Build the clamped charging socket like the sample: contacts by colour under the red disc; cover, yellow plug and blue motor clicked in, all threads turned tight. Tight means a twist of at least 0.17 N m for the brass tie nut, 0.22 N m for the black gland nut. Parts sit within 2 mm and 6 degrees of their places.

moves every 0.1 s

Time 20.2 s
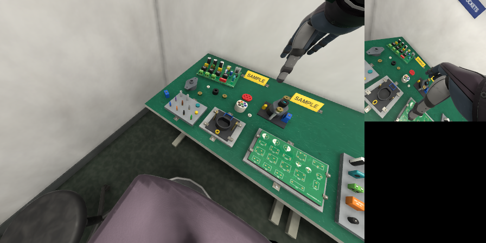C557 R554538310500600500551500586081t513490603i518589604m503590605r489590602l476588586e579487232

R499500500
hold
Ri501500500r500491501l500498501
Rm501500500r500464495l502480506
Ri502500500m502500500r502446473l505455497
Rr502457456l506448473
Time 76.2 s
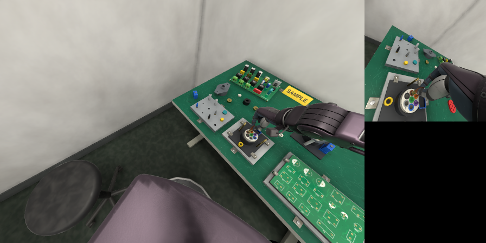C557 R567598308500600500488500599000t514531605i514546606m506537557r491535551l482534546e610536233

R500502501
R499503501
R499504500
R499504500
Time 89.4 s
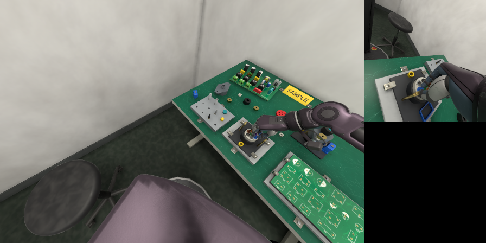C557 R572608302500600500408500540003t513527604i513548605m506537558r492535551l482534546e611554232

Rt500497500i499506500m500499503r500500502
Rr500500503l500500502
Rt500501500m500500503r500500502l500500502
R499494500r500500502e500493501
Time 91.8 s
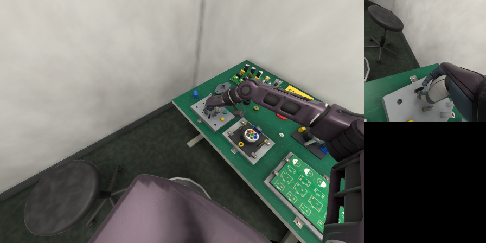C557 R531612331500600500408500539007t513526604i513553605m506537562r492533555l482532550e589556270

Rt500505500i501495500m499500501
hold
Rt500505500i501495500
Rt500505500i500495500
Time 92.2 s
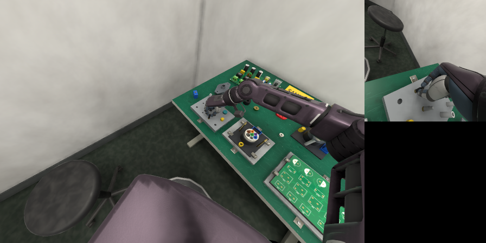C557 R531612331500600500408500539000t513531605i514548606m505537563r492533555l482532550e589556270

Rt500505500i500495500
Rt500501500i500497500
Rt501504498i501495498m500500499r500500499l500500499
Rm500500497r500500498l501500498
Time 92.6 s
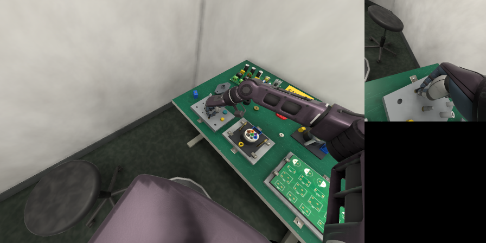C557 R531612331500600500408500539000t513531605i514546606m505537562r492533555l482532550e589556270

R499498500t500508498i501493498
R499493500m500500497r500500498l501500498e499492502
R498492500m500500497e499491502
R498495499r500501498e501495499
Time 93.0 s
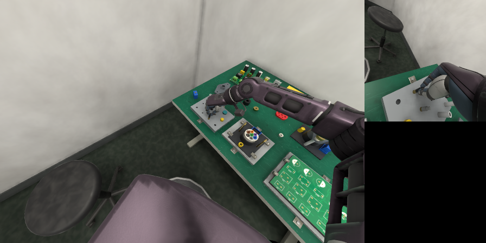C557 R531611331500600500408500539000t512532605i513547606m505537558r492533553l483533548e589554271

hold
Rt501506498l500501499
hold
R499494500
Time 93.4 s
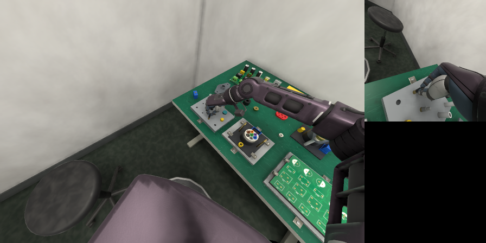C557 R530610331500600500408500539000t512532605i513546606m505537557r492534551l482533547e589554270

R499485500
R500472500
R500461499
R506457494
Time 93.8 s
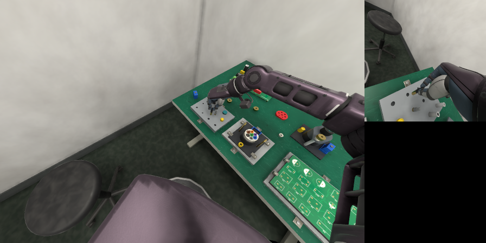C557 R531598331500600500408500540000t512532605i513546606m505537557r492534551l482533547e590549270

R517460485e516475481
R530471476e523483472
R538485470e528494463
R542496467e528501459
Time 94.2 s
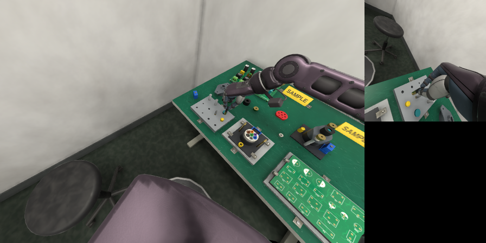C557 R544588321500600501408499540000t512532605i513546606m505537557r492534551l482533547e599542259

R542500467
R542502467
R540505468
R532512474
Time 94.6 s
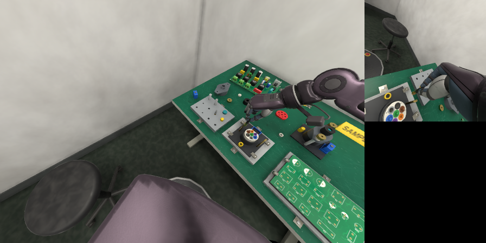C557 R561589308500600501408499540000t512532605i513546606m505537557r492534551l482533547e608544242

R522520483
R511522491e503508490
R504518497
R500511499
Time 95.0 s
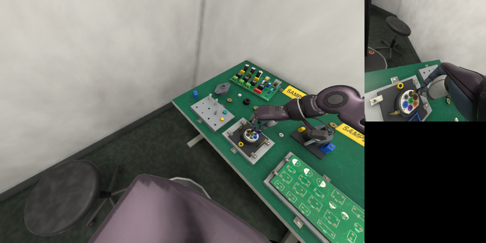C557 R566597304500600500408500539000t512532605i513546606m505537557r492534551l482533547e610548236

R499506500500500499500
hold
hold
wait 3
R497500500
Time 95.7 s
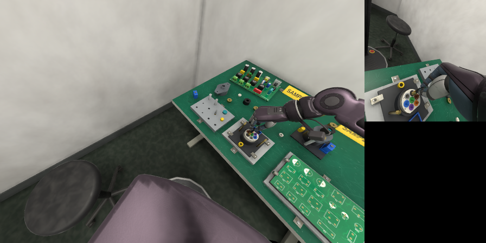C557 R566598304500600500408500539000t512532605i513546606m505537557r492534551l482533547e610549236

hold
R497502500
R498504500
R498506500
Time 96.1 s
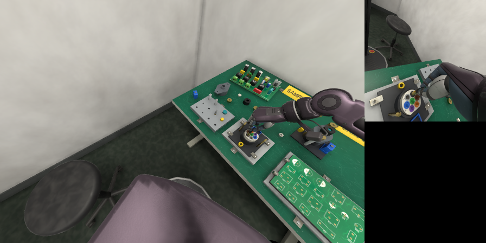C557 R565599305500600500408500539000t512532605i513546606m505537557r492534551l482533547e610549236

R499506500
R500505500
R500505500
R501505500
